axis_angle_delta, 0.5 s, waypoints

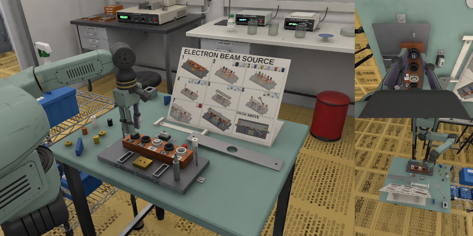R 668 128 92, 0 0 -100, 100 -1 0, 29. Base. Camera 40 -482 595, 72 49 -49, 54 -84 -5

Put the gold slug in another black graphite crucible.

position: -2.4 8.9 3.6; gripper: 3.4
base: 0.0 0.0 0.0
